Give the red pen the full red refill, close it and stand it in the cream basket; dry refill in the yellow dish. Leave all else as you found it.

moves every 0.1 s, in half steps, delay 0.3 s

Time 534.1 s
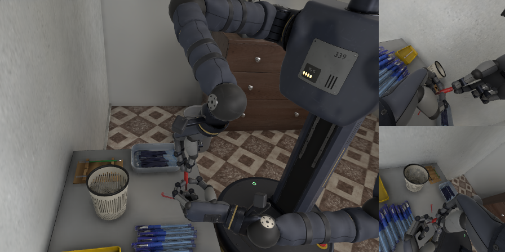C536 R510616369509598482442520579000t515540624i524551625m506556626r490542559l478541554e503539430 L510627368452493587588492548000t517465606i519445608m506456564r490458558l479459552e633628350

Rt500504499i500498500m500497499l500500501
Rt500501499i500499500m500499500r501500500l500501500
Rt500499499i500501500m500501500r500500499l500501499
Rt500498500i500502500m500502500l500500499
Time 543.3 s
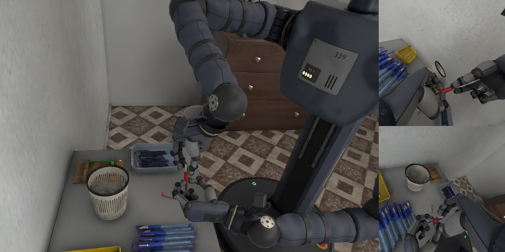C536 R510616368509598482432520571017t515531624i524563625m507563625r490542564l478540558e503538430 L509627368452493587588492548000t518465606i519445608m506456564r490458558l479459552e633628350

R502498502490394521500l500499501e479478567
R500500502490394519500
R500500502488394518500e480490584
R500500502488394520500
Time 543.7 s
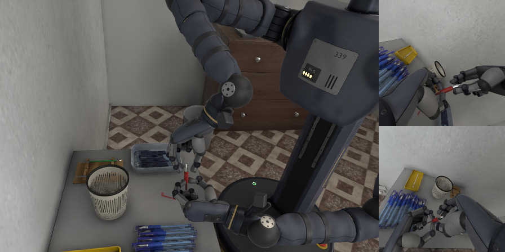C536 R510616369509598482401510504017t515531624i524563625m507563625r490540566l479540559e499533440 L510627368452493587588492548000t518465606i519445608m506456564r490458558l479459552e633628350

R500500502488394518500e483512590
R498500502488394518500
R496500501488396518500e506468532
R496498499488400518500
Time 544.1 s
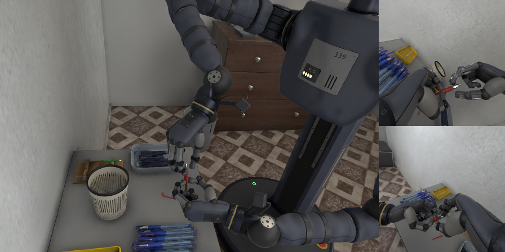C536 R511616369509598483428495431017t515531624i524563625m507563625r490540566l479539560e495531457 L510627368452493587588492548000t518465606i519445608m506456564r490458558l479459552e633628350

R496498497489404516500
R495496495489402516500e518464446
R494498497488398518500
R496502501490396519500e495534462
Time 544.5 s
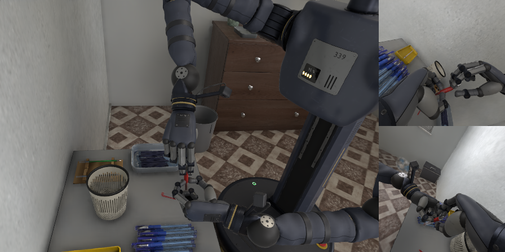C536 R510616369509598482499482402017t515531624i524563625m507563625r490540566l479539560e496526464 L510627368452493587588492548000t518465606i519445608m506456564r490458558l479459552e633628350

R498500500490394519500e485564471
R498500500492394519500e486578465
R498500500492394521500e494578456
R496502499490394521500
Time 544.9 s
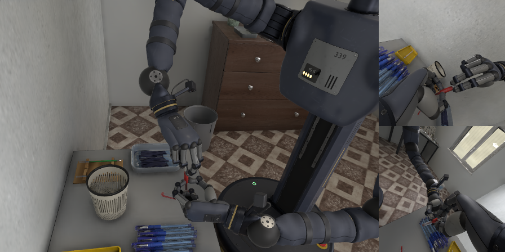C536 R510616369509598481570480432017t515531624i524563625m507563625r490540566l479539560e498524454 L510627368452493587588492548000t518465606i519445608m506456564r490458558l479459552e633628350

R499500496490396519500
R503498494493416515500
R503498494496442509500
R502498498497468506500
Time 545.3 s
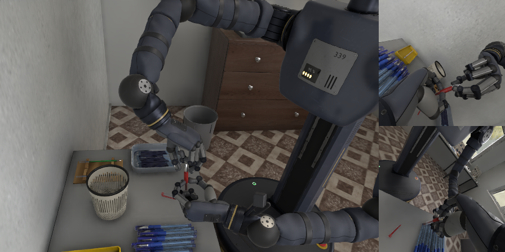C536 R509616369509598481600492506017t515531624i524563625m507563625r490540566l479539560e497539444 L509627368452493587588492548000t518465606i519445608m506456564r490458558l479459552e633628350

hold
hold
R500500498
hold
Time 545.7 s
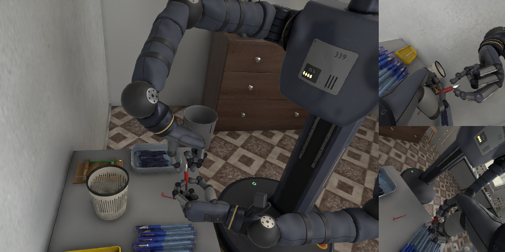C536 R509616369509598482591499542017t515531624i524563625m507563625r490540566l479539560e501540433 L510627368452493587588492548000t518465606i519445608m506456564r490458558l479459552e633628350

Rt500503500i500498500m500497500
Rt500505500i500496500m500495500
Ri500496500m500495500
Rt499505500i500496500m500495500
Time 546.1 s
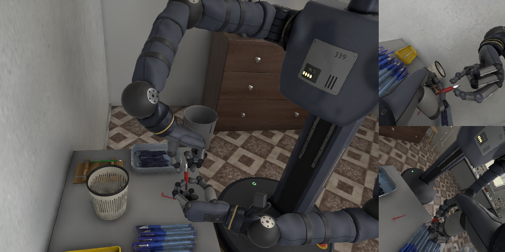C536 R509616369509598482591499542017t515531624i524563625m507563625r490540566l479539560e501540433 L510627368452493587588492548000t518465606i519445608m506456564r490458558l479459552e633628350

Rt499504500i500496500m500495500
Rt500504500i500496500m500495500
Rt500500499i500495500m500499500
Rt500500499i500495500
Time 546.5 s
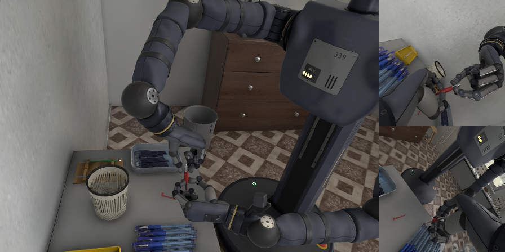C536 R509616368509598482591499542006t515536624i524558625m507557625r490540566l479539560e501540433 L510627368452493587588492548000t518465606i519445608m506456564r490458558l479459552e633628350

Rt500503499i500499500m499497499
Rt500507498i499500499m499495498r500501498l500500498
R500500500500502500500t500507499m500496499r500500497
R500500500503522496500l501500497
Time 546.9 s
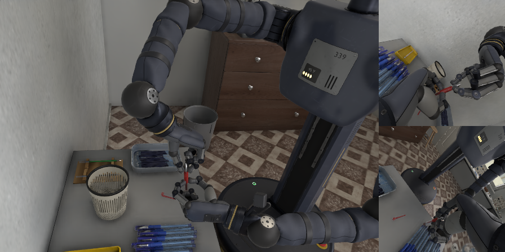C536 R509616368509598482591499542003t515536624i524553626m507556626r490540566l479539560e501540433 L510627368452493587588492548000t518465606i519445608m506456564r490458558l479459552e633628350

R500500500506548491500t500504499i500498499r500500497
R500500502507574485500l501501498
R499500504507596483500
R499500504510606481500m499497498r499501498l500501499
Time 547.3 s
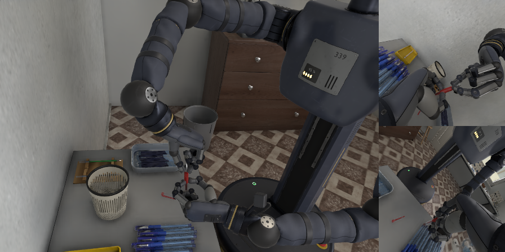C536 R510616368509598482595497531001t515538624i523555625m507555626r490540563l479539557e500540434 L510627368452493587588492548000t518465606i519445608m506456564r490458558l479459552e633628350

R502498502510608479500t500506499m499496498l500501499
R502498500508608479500l500500498
R502498500508608481500m500497499r500501498
R502500502510608481500l500500499
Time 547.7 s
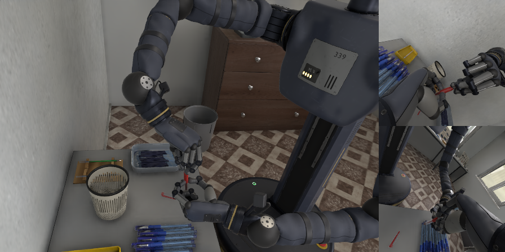C536 R509616369509598483591485461001t515538624i524554625m506554626r490541561l479540556e495539450 L509627368452493587588492548000t518465606i519445608m506456564r490458558l479459552e633628350

R504500501510608479500
R504498499510608479500
R502498498510608481500
R498500500510608481500e536442438
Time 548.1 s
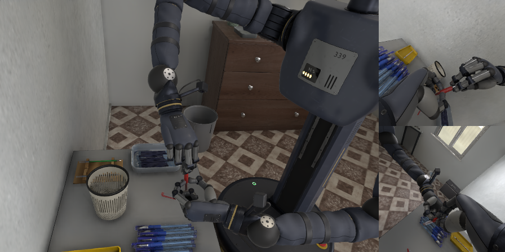C536 R510616369510598482531480407000t515539625i524554625m506554626r490542559l478540554e494530463 L509627368452493587588492548000t518465606i519445608m506456564r490458558l479459552e633628350

R498500502512608482500e522478447
R498502502512606482500e501518462
R502502500514606482500e486552467
R502502500514606480500e490556455
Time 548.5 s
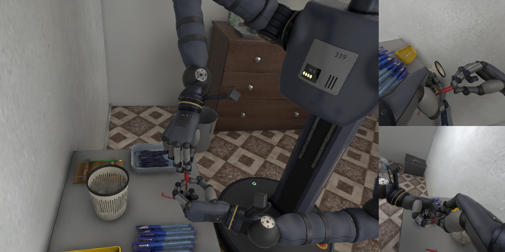C536 R510616368511597480451488414000t515539625i524554625m506554626r490542559l478541554e501516454 L510627368452492587588492548000t518465606i519445608m506456564r490458558l479459552e633628350

R502502500514606480500
R502500498514608480500
R505500497512608480500e514540437
R503500496512606482500e503570452
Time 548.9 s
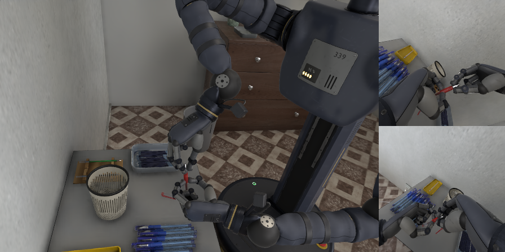C536 R510616369510598481403505475000t515539625i524554625m506554626r490542559l478541554e500523447 L509627368452493587588492548000t518465606i519445608m506456564r490458558l479459552e633628350

R500500498512604482500
R500502500509584483500
R502500498506558489500
R502500498503532494500
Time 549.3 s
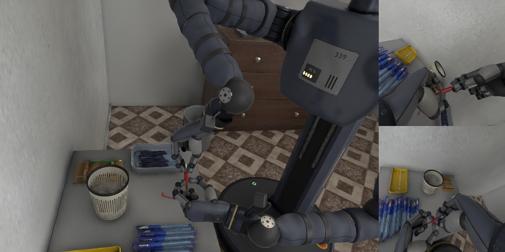C536 R510616369509598482417518553000t515539625i524554625m506554626r490542559l478541554e502533434 L510627368452493587588492548000t518465606i519445608m506456564r490458558l479459552e633628350

Rt500504498
Ri499499500
Rr500500501
Rt500503499m500498499
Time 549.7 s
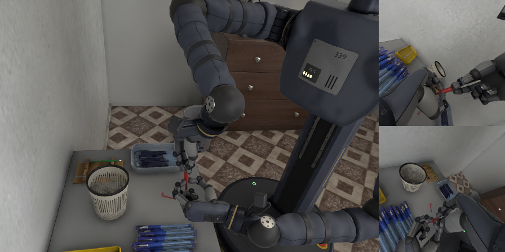C536 R510616368509598482445520581000t515539625i524554625m506554626r490542559l478541554e503539429 L510627368452493587588492548000t518465606i519445608m506456564r490458558l479459552e633628350

Rt500501500i500499500m500499500r500499500
Rt500499500i501500499m500501500r500500499
Rt500498500i501502499m500502500
Rt500497500i500504500m500504500
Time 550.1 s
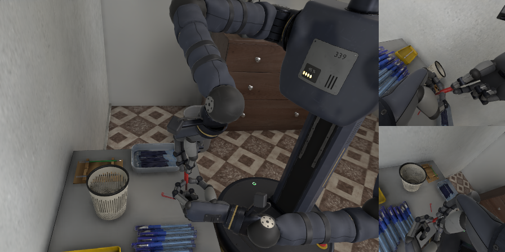C536 R510616368509598482445520581001t516539624i523555625m506554626r490542560l478541554e503540429 L510627368452493587588492548000t518465606i519445608m506456564r490458558l479459552e633628350

Rt500496500i500505500m500505500
Rt500494500i500506501m500508500r500500502l500500502
Rm500505499r500498503l501498503
Rr500498504
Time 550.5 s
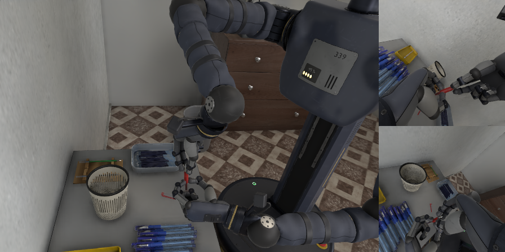C536 R510616368509598482444520581006t515536624i524557625m506557626r490542559l478541554e503540429 L510627368452493587588492548000t518465606i519445608m506456564r490458558l479459552e633628350

Rr500498503l501499503
R500498500500498500500r500500502
R500498500497478504500r500500502
R500500500497454507500l500500501
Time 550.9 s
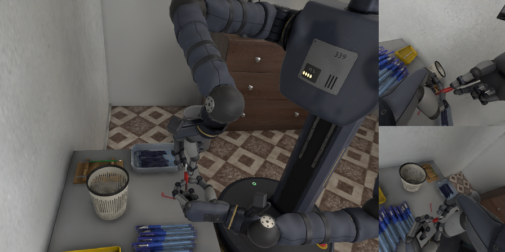C536 R510616368509598482444520581017t515531624i524562626m506563625r490540563l479539557e503540429 L510627368452493587588492548000t518465606i519445608m506456564r490458558l479459552e633628350

R500500502493428513500r500500502l500500501
R500500502490406519500l500500501e486468540
R502500502490398521500
R502498502490396519500
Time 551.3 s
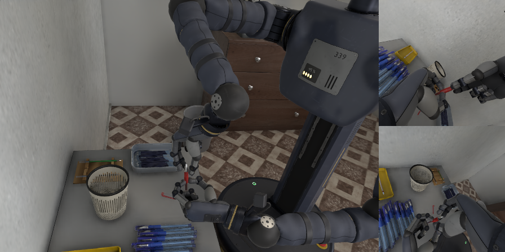C536 R510616368510598482426519565017t515531624i524562626m506563625r490540565l479539559e502538431 L510627368452493587588492548000t518465606i519445608m506456564r490458558l479459552e633628350

R500500502490396519500e475484577
R499500504488396518500e481486578
R502500502488396518500
R500500502488396518500
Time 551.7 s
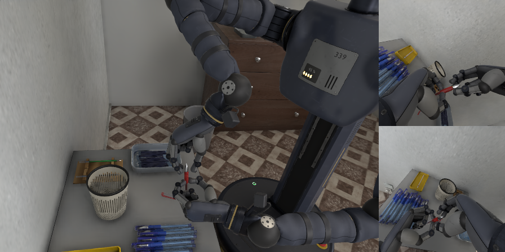C536 R510616368509598482401508492017t515531624i524562626m506563625r490540566l479539559e499533442 L510627368452493587588492548000t518465606i519445608m506456564r490458558l479459552e633628350

R498500502488396518500e486514585
R496500501488396518500
R496500499488398518500e510456510
R496498497488404518500
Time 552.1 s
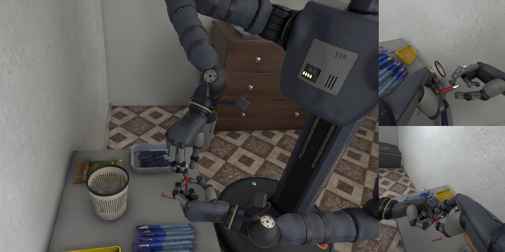C536 R511617369509598483436493424017t515531624i524562626m506563625r490540566l479539559e495532459 L510627368452493587588492548000t518465606i519445608m506456564r490458558l479459552e633628350

R496496497488404518500e524444446
R494498497488398518500e517474442
R496498499491396517500e503514454
R498500502493396517500e490548468
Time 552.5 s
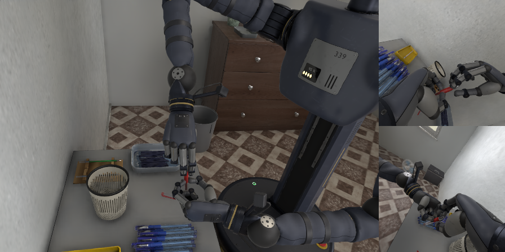C536 R510617369509598482508481402017t515531624i524562626m506563625r490540566l479539559e496525463 L510627368452493587588492548000t518465606i519445608m506456564r490458558l479459552e633628350

R498502502493414515500e488556477
R496502499496438511500e492548480
R498500498499464506500
R500500498500488502500
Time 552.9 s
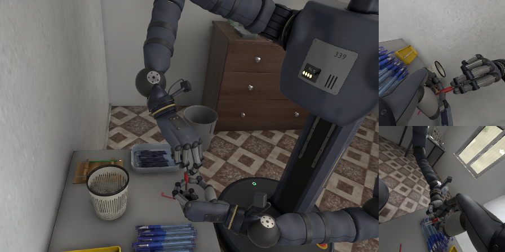C536 R510616369509598481576481438017t515531624i524562626m506563625r490540566l479539559e497526453 L509627368452493587588492548000t518465606i519445608m506456564r490458558l479459552e633628350

hold
R500498500
Rt500501500i499498500m500499500
Rt500505500i499494500m500496500
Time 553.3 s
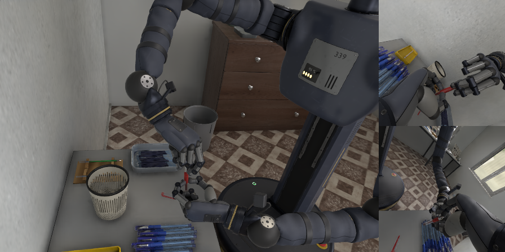C536 R510617369509598482589484457017t515531624i524562626m506563625r490540566l479539559e496532450 L510627368452493587588492548000t518465606i519445608m506456564r490458558l479459552e633628350

hold
Rt499505500i500494500m500496500
Rt499504500i500494500m500496500
Rt500504500i500494500m500496500
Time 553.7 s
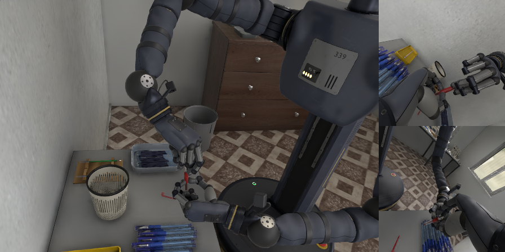C536 R510616369510598482588483456012t516533624i523559626m506561625r490540566l479539559e496532450 L510627368452493587588492548000t518465606i519445608m506456564r490458558l479459552e633628350

Rt500504500m500495500
Rt501500500m500498500
Rt501505498i499496498m500499499r500501499
Rt501507497m500499498r500500497l500500498
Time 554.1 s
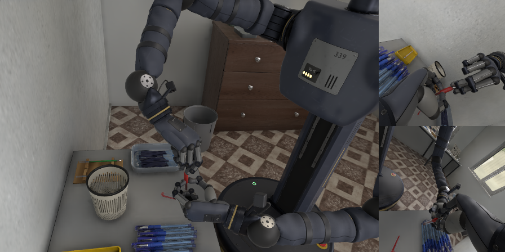C536 R510616369510598482588483456002t515537625i524553626m506556625r490540566l479539559e496532450 L510627368452493587588492548000t518465606i519445608m506456564r490458558l479459552e633628350

Rt500508498i500496499m500498499l501500497
R500500500500516498500m500497499r500500497e494506521
R502500500503540493500t500505499m500496499r500500497l501501497
R502500502507568487500t500504499
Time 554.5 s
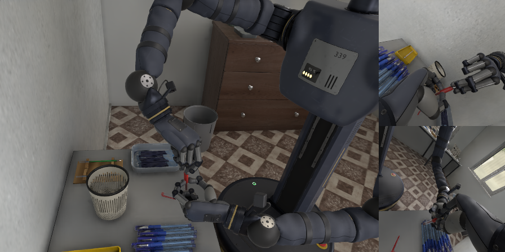C536 R510616369510598482588483456000t515539624i524551625m506556625r490540564l479539558e496532450 L509627368452493587588492548000t518465606i519445608m506456564r490458558l479459552e633628350

R500500502509592483500i499499500r500501498
R502500500510602481500l500501499
R502500500510604481500t500505498
R502500500510606481500t500506498r499501499
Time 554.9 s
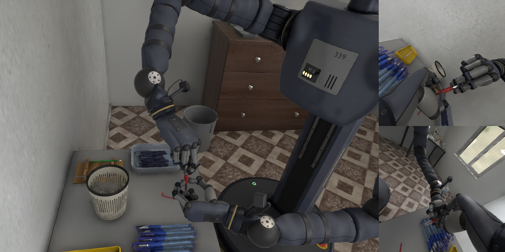C536 R510617369510598482564480426000t515539624i524550626m506556625r490540561l479540555e495531457 L509627368452493587588492548000t518465606i519445608m506456564r490458558l479459552e633628350

R502500500510606481500
R500500498510604481500e506492479
R500500498510604481500l500500499e491534484
R500502500512604482500e484560477
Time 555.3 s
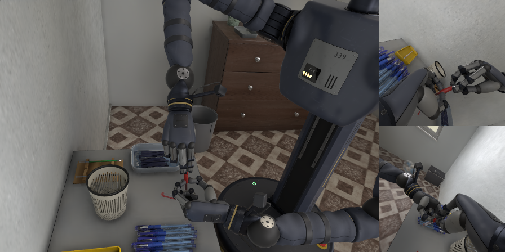C536 R510616369510598482489483402000t515539624i524549625m506556625r490541560l479541554e497523461 L510627368452493587588492548000t518465606i519445608m506456564r490458558l479459552e633628350

R500502502514604480500
R502502498514604480500
R503500494512606482500
R503500494512606482500e521516419
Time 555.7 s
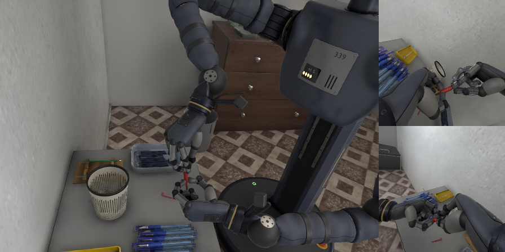C536 R510617369510598481421496439000t514539624i523549625m507556626r490541560l478541554e496527457 L509627368452493587588492548000t518465606i519445608m506456564r490458558l479459552e633628350

R501500496512604482500t503505498i501502500m499494497r500501499
R501500496510604481500e522522437
R503500496510604479500
R501498494509588483500t501504499i499500500m500497499
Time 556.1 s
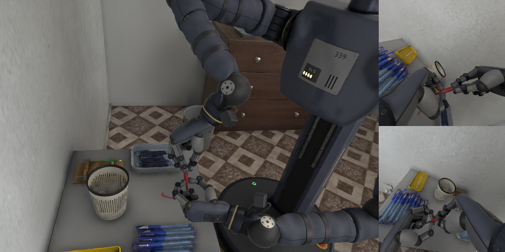C536 R510616369509598482402512514000t513540624i523548625m507557626r490541559l478541553e499532442 L510627368452493587588492548000t518465606i519445608m506456564r490458558l479459552e633628350

R501500496507564487500 Lt501497499i501505496
R500500498503536493500
Rt501502500i501502501
R500500500500502500500i501503501r500500501l500500501
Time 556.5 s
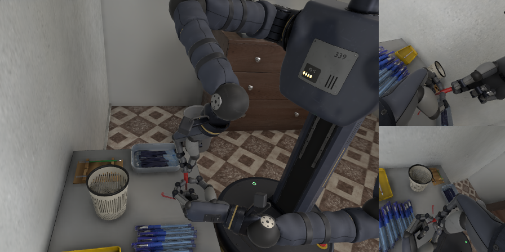C536 R510616368509598482436520574000t514541623i522545624m506556626r490542559l478541553e503538431 L510627368452493587588492548000t518465606i519445609m506456564r490458558l479459552e633628350

Rr500499501
hold
R502500498t501500500i501504501m500498499r500499501l501500501
R503498496t501494500i502510502m500502499r500499503l501499503
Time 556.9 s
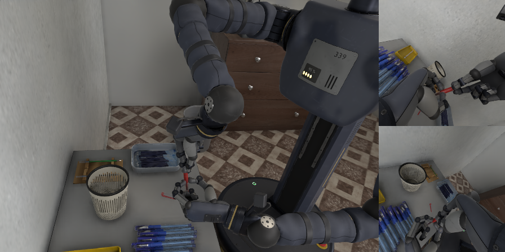C536 R510616368509598482445520581000t515542623i522545624m506557626r490542559l478541554e503540429 L510627368452493587588492548000t518466606i519445608m506456564r490458558l479459552e633628350

R503494494t500489501i502515502m500506499r500498504l501499504e505490493
R505492493t500489501i501512501m500505499l500500503
R503486496i501514501m500505500r500500502l500500502
R500482500t500497500i500510500r500500502
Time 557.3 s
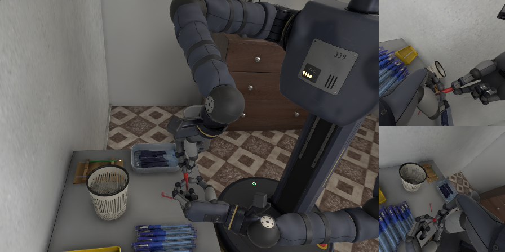C536 R510616368509598482445520581000t515539624i523549624m506559626r490541562l479540556e503539429 L510627368452493587588492548000t518466606i519445608m506456564r490458558l479459552e633628350

R497476504i500506500m500501500
R497470506i499500500m500499500r500501502l500499501
R499468506i500498500r500501501
R499468506i500498500
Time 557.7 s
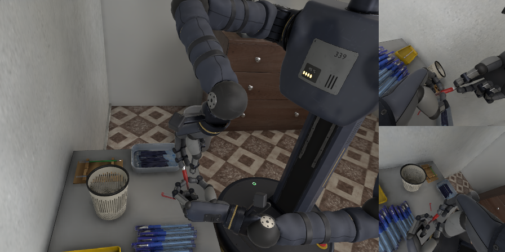C536 R511613367509598482445520581019t515531624i524565625m506564625r490540565l478540559e504537428 L509627368452493587588492548001t519466607i519445608m506456564r490458558l479459552e633628350

R497476504
Ri500499500
hold
Lt499495498i500504498
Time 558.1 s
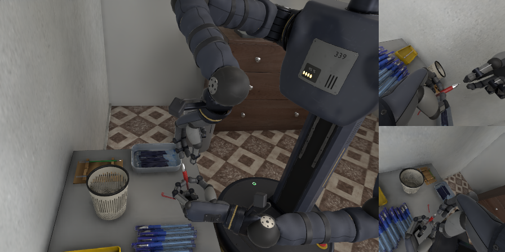C536 R510606369509598482445520581018t515530624i524564625m506563625r490540566l478539559e504534430 L510627368452493587588492548000t519466607i519446607m506456564r490458558l479459552e633628350

hold
Rt500498501i500504501m500499499
Rt500487502i499515503m499489490
Rt500472502i496530502m499479472
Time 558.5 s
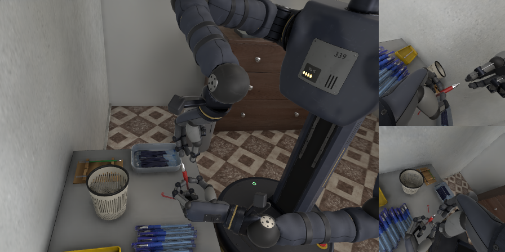C536 R510606369509598482445520581018t515530624i524563625m506563625r490540566l478539559e503533431 L510627368452493587588492548000t519466607i519445608m506456564r490458558l479459552e633628350

Rt500464499i493535498m500482458
Rt500470496i493527495m501492463
Ri495513496m501500480
Rm501500494
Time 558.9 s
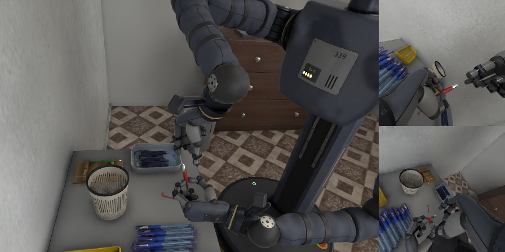C536 R510606369509598482445520581040t515511627i522586629m505546606r490540566l478539559e503533431 L510627368452493587588492548000t518466607i519445608m506456564r490458558l479459552e633628350

Rm500501496
hold
hold
hold
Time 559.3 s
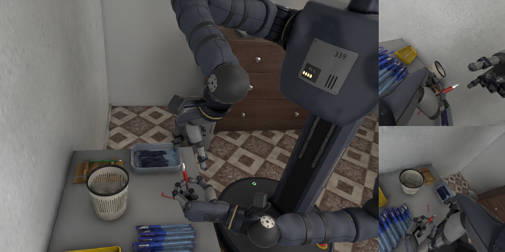C536 R510606369509598482445520581070t515488623i516605624m506543577r490540566l478539559e503533431 L510627368452493587588492548000t518466607i519445608m506456564r490458558l479459552e633628350

hold
R500500502500496500500t501506502i500498501 L500500500500500498500
R497500504500490502500t500515501i499490501 L498500498499502494500
R495500507499480504500t500517497i499488501 L499502496498502491500
R492502509499472506500t500513495i500488499 L499502494496502489500
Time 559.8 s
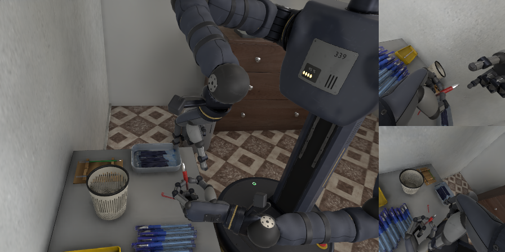C536 R510606369509598482445520581071t515488623i515605624m506544574r490540566l478539559e503533431 L510627368452493587588492548000t518466607i519445608m506456564r490458558l479459552e633628350

R490504510500466508500t500511489i500488491 L499502496497502485500
R490504512500462508500t501510486i501486483e494486521 L499502494497504485500e497474449
R490506512500458508500t501512488i501489485e494486523 L499502494495504485500
R490510512500456508500t501512493i501491491e491490529 L498502491495502485500
